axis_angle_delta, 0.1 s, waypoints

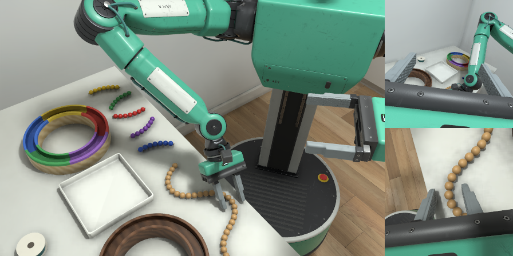R 509 -120 16, 45 43 -79, 69 -72 0, 44. L 561 11 388, 7 -100 -7, -100 -7 2, 110. Camera 1060 -54 835, -67 -21 -71, -29 96 -1

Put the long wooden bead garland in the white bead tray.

right position: 0.0 0.0 0.0; rotation: 0.98 0.17 -0.06 0.5; gripper: 0.0
left position: 0.0 0.0 0.0; rotation: -0.22 -0.97 -0.05 0.1
